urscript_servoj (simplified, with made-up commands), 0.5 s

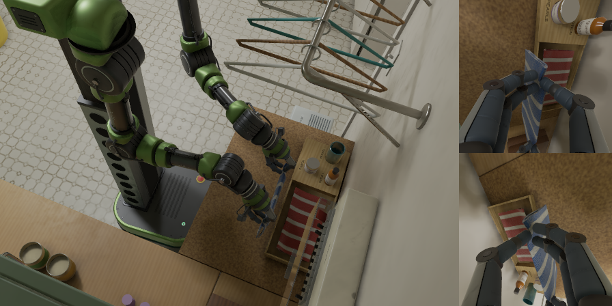R joints 5 -11 118 -11 -51 -169, 515 -287 1055, 29 -9 -95, -93 23 -30, 0, tips 0 -14 143, 12 4 144, -12 1 145. L joints -44 9 96 -38 -61 -136, 532 -93 1054, 30 -1 -95, 95 -9 30, 1, tips 0 15 144, 12 -5 143, -12 -1 146. Torso joints 816. Base. Camera 496 -760 2285, -10 47 -87, 96 29 4
right: servoj([0.0941, -0.1865, 2.0589, -0.1857, -0.8845, -2.9519])
right: rq_move(255)
right: set_thumb([0.000, -0.014, 0.143])
right: set_index([0.012, 0.004, 0.144])
right: set_middle([-0.012, 0.001, 0.145])
left: servoj([-0.7660, 0.1645, 1.6697, -0.6622, -1.0587, -2.3801])
left: rq_move(254)
left: set_thumb([0.000, 0.015, 0.144])
left: set_index([0.012, -0.005, 0.143])
left: set_middle([-0.012, -0.001, 0.146])
set_torso([0.816])
set_base([0.000, 0.000, 0.0000])

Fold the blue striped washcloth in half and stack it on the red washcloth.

right: servoj([0.0874, -0.0064, 1.7767, -0.2608, -0.5797, -2.9003])
right: set_thumb([0.000, -0.004, 0.139])
right: set_index([0.012, -0.001, 0.142])
right: set_middle([-0.012, -0.009, 0.140])
left: servoj([-0.6750, 0.3222, 1.3524, -0.8801, -0.7459, -2.2106])
left: rq_move(255)
left: set_thumb([0.000, 0.002, 0.139])
left: set_index([0.012, -0.001, 0.141])
left: set_middle([-0.012, 0.011, 0.140])
